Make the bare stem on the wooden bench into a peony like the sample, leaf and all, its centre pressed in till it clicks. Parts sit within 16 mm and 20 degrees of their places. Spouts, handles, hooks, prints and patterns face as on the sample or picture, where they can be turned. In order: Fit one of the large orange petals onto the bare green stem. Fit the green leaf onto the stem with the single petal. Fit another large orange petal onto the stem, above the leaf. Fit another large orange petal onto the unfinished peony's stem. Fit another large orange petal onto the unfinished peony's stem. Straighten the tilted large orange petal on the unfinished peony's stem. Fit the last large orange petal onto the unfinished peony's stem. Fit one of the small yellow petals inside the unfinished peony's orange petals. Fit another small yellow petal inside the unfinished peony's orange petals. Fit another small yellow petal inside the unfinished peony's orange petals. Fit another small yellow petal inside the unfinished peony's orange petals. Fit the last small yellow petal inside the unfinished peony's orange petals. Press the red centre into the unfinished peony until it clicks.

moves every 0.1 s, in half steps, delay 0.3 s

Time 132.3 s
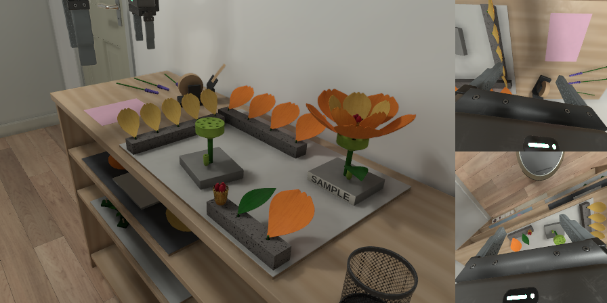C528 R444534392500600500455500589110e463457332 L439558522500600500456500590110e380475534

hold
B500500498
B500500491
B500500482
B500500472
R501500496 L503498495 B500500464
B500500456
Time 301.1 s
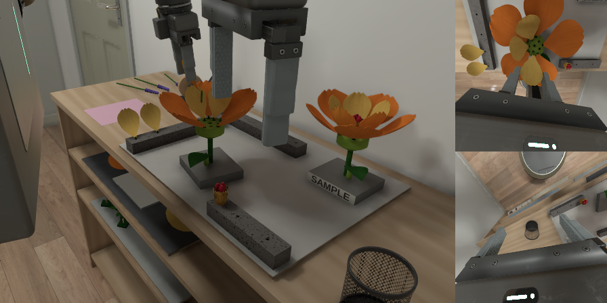C528 R503534334500600500462500593110e509456271 L477561440511599506545501411043e442469485

hold
hold
hold
hold
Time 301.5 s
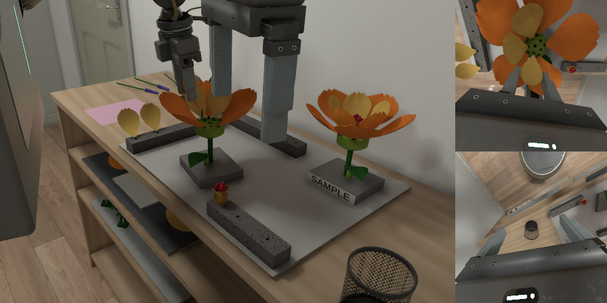C528 R502534334500600500462500593110e509456271 L477568440511599506545500411043e445472486

hold
hold
hold
L500504500500498500500
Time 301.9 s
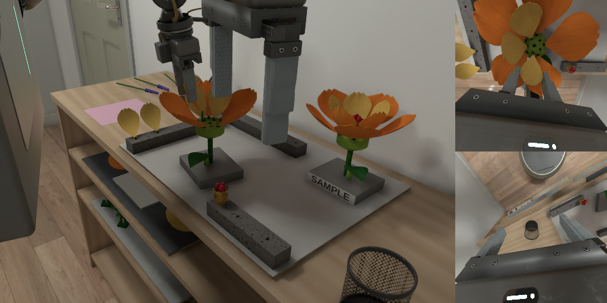C528 R502534334500600500462500593110e509456271 L477568440511599505545500410043e445472486

L500508500500496500500
L500512500
L500512500
L500514500
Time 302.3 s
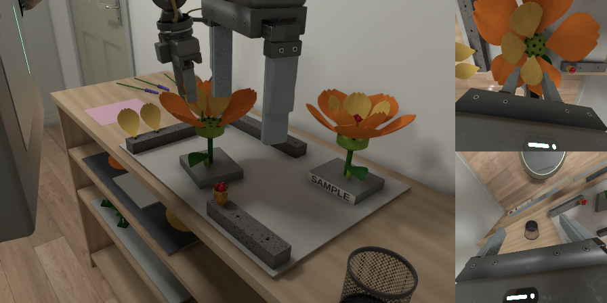C528 R502534334500600500462500593110e509456271 L477569440511599506546500411043e445473486

L500514500
hold
hold
hold
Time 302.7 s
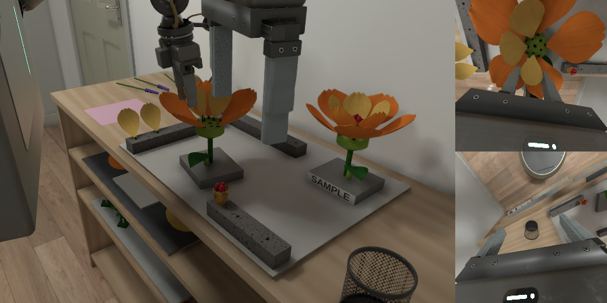C528 R502534334500600500462500593110e509456271 L477571440511599506546500411043e447475486

L503508501498498501500
L503512501
L500514500498498501500
L500514500
L501514502
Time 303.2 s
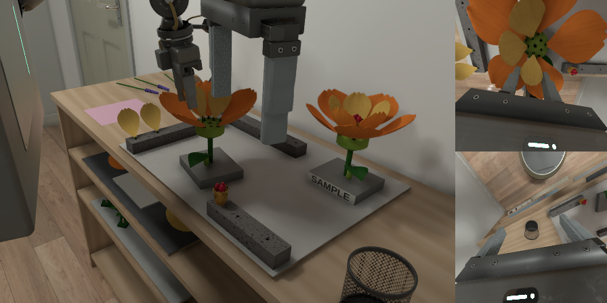C528 R502534334500600500462500593110e509456271 L477572440511599505547499412043e447476486

L503512501
L503512501
L503510501
hold
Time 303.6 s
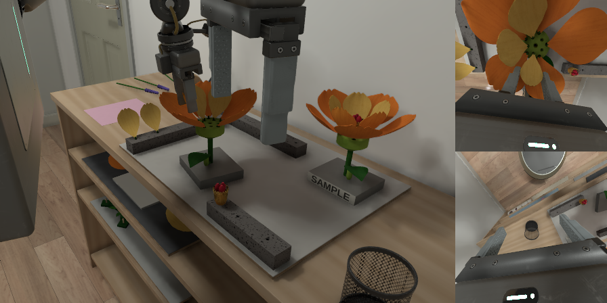C528 R502534334500600500462500593110e509456271 L477574440511599505547499412043e448478486

hold
L501502502500500500522
L500500500
L497490499
L495476497
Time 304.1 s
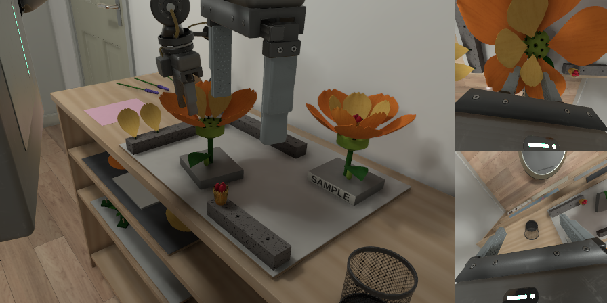C528 R502534334500600500462500593110e509456271 L477575440511599505547499412043e448478486

L487452494e476456491
L480434492
L478434503500498500500
L476452523498494501500
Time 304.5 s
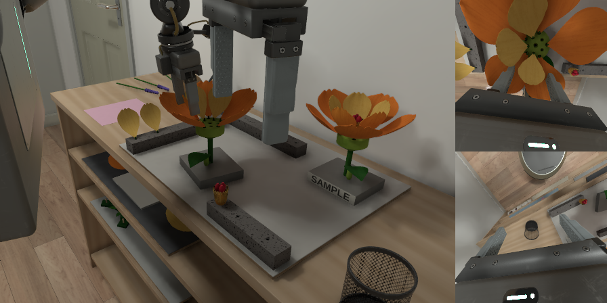C528 R503534334500600500462500593110e509456271 L477572440511599505547499412065e446474486

L467482553494480502500
L458510577488462502500
L453528592484442501500e394554580
L450536595480428503500
